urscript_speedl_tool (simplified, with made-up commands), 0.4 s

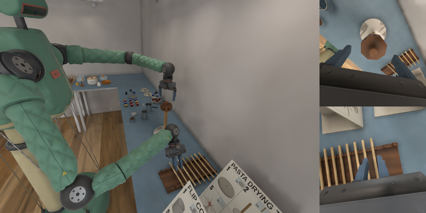R 127 688 549, 22 85 -48, -91 0 -41, 23. L 65 442 964, 0 100 1, 84 0 -55, 107. Base. Camera 789, 1 48 88, 100 -3 0

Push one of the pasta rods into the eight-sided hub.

right: speedl(in_tool([-0.019, -0.001, 0.044, -0.01, 0.02, 0.01]), a=5)
right: rq_move(202)
left: speedl(in_tool([-0.019, 0.012, 0.085, 0.01, -0.01, -0.32]), a=5)
left: rq_move(8)
set_base([0.000, 0.000, 0.000])
